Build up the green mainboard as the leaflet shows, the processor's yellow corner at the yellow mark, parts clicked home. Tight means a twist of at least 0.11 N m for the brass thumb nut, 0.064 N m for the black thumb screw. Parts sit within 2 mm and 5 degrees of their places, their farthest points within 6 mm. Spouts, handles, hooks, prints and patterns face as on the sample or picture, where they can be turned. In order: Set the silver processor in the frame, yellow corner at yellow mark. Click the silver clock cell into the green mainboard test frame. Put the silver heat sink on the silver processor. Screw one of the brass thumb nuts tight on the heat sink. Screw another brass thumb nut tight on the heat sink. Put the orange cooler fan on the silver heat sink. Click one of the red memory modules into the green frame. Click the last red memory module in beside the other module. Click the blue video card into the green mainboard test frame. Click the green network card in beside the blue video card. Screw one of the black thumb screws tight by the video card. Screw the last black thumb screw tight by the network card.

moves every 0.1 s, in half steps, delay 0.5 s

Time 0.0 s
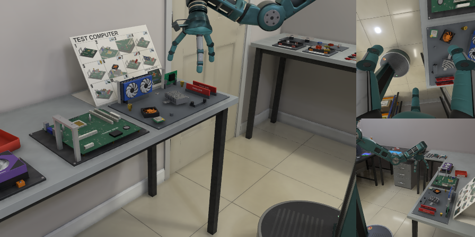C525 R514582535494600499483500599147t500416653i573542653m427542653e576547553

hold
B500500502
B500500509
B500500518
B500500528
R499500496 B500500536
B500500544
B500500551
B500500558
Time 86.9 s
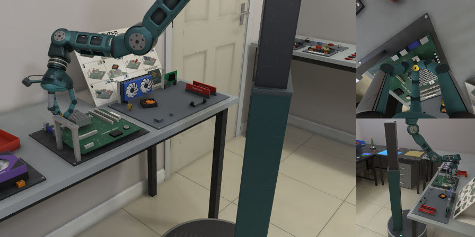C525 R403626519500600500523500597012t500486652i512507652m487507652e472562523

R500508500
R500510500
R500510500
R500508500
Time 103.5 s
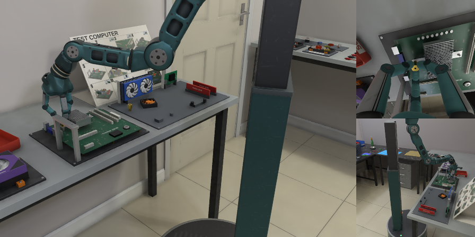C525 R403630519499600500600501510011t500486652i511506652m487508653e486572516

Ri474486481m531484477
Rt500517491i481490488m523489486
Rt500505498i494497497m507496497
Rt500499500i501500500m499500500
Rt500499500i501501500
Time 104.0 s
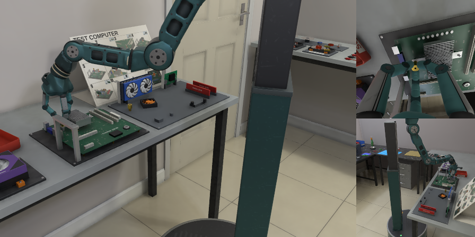C525 R403630519500600500599501511011t500486652i511506652m487508653e486572516

Rt500499499i501501499m499501499
Rt500498499i502501499m499501499
Rt500494500i506503500m495503500
Rt500494500i507504500m495503500
Rt500496500i505503501m497502500
Rt500499500
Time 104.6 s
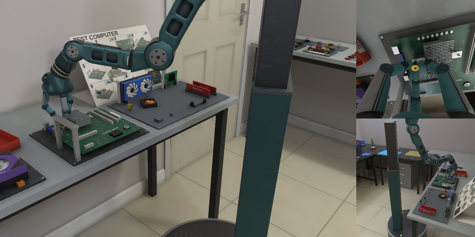C525 R403630519499600500599501510015t500484653i513507652m485509653e486572516

Rm501500500
hold
Ri503502501
hold
Ri503502502
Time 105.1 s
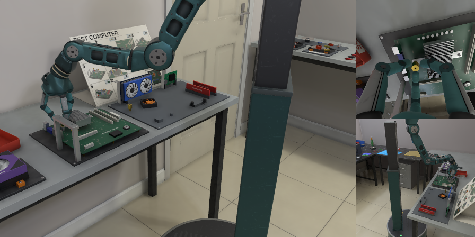C525 R403630519499600500600501510026t500478652i517510651m480511653e486572516

Ri504502502
hold
R501496502i505503502
R501482502500504500500
R506466508501504507500
R530464527502500527500i501500500
R556470552506498545500i498499499
R572484565511496548500
R576496569513496544500i498499499
R576506572516498531500
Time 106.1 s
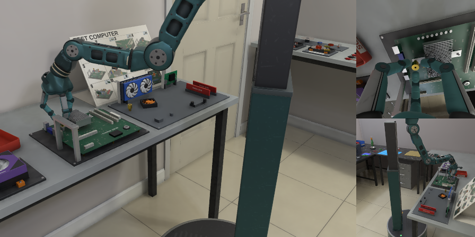C525 R403628519499600500600501508028t500478652i520512653m481511653e486572516

R573512572515500518500
R569514570515500506500
R568514571513500494500
R569514573509498482500
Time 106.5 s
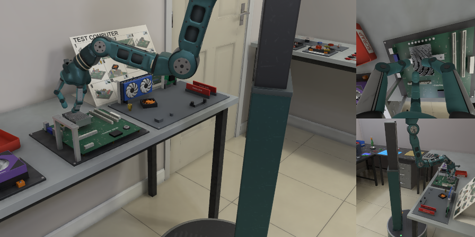C525 R412622529472596504596527510028t500478652i520512653m481511653e509579516

R568512571501498473500
R562514568493498464500
R555514563487498459500
R544512552484498462500
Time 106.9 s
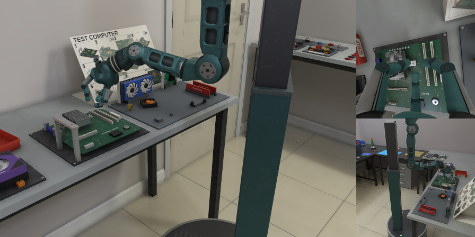C525 R428623545458590514590540515028t500478652i520511653m481511653e528580511

R533510540484498469500
R523508528488500479500
R517506517491500486500
R511504509496500493500
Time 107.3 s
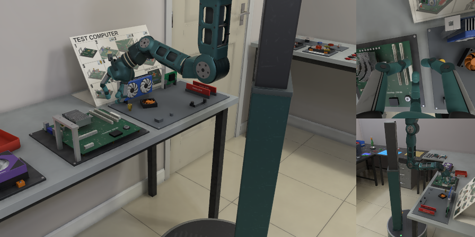C525 R443626560474596514596524517028t500478652i520511653m481511653e525580512

R505504506499500496500
hold
R500502500499500498500
hold
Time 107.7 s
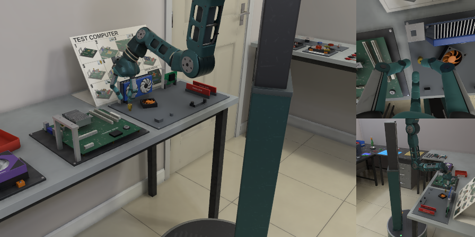C525 R452629569496600502598504517028t500478652i520511653m481511653e516579522

hold
hold
R500510500501498502500
R501520502501496502500
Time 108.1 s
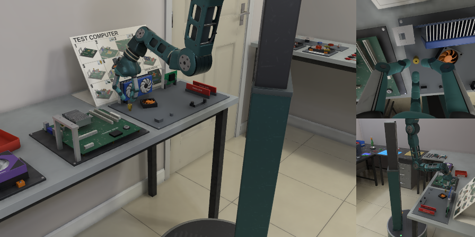C525 R453630571500600500599500517028t500478652i520511653m481511653e514579524

R501526502
R500528500
R500524500
R500516500
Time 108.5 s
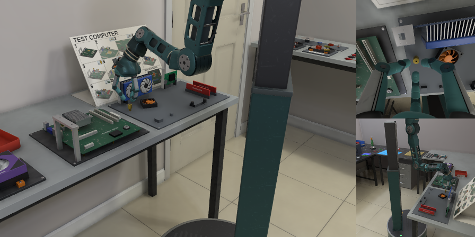C525 R453630571500600500598500517028t500478652i520511653m481511653e514579524

R500508500
hold
hold
Rt500502500i497498500m503498500
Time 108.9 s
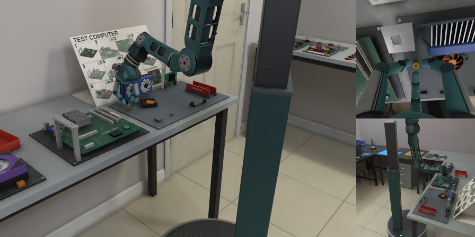C525 R454636571500600500598500519028t500478652i520511653m481511653e514579524

Rt500505500i495497500m505497500
hold
Rt500505500i495497500m505497500
Rt500505500i495497500m505497500
Rt500505500i495497500m505497500
Rt500502499i497498498m503498498
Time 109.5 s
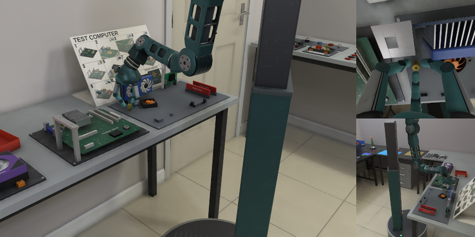C525 R454638571500600500598500519027t500479652i519511653m481511653e514579524

Rt500505497i491495495m509495495
Rt500509494i486492491m513492491
Rt500510494i486492491m514492491
Rt500510495
